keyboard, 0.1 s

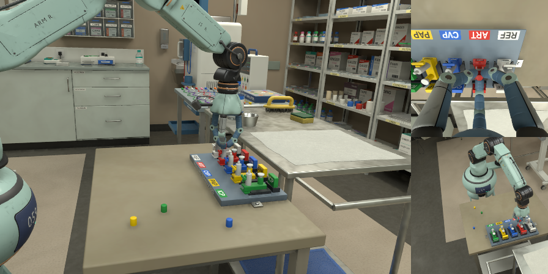R 66 294 951, -1 100 -1, 25 1 97, 8, tips 0 -12 146, 10 6 146, -11 7 146. Base. Camera 374, 1 28 96, 100 -4 0

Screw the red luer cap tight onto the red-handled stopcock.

> e12 x8
